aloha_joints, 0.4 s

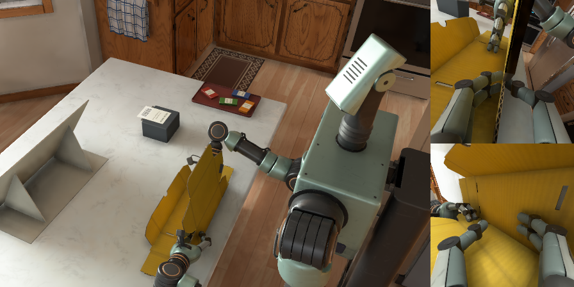R joints 10 1 98 48 -107 97, 440 -74 959, -9 71 -70, 11 -69 -71, 50, tips 0 -34 146, 12 33 147, -12 33 147. L joints -7 7 102 76 -86 22, 389 57 959, 7 -93 -35, -95 -16 25, 0, tips 0 9 140, 12 -5 141, -12 -7 142. Torso joints 815. Base. Camera 58 787 2073, 27 -69 -67, -91 -41 4
[-0.130, 0.130, 1.783, 1.333, -1.507, 0.385, 0.00, 0.000, 0.009, 0.140, 0.012, -0.005, 0.141, -0.012, -0.007, 0.142, 0.170, 0.010, 1.716, 0.845, -1.875, 1.698, 0.39, 0.000, -0.034, 0.146, 0.012, 0.033, 0.147, -0.012, 0.033, 0.147, 0.815, 0.000, 0.000, 0.000]

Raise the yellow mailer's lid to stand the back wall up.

[-0.125, 0.119, 1.722, 1.320, -1.499, 0.336, 0.00, 0.000, 0.001, 0.138, 0.012, 0.000, 0.141, -0.012, -0.001, 0.141, 0.161, 0.017, 1.679, 0.852, -1.852, 1.679, 0.61, 0.000, -0.034, 0.146, 0.012, 0.056, 0.147, -0.012, 0.063, 0.146, 0.813, 0.000, 0.000, 0.000]
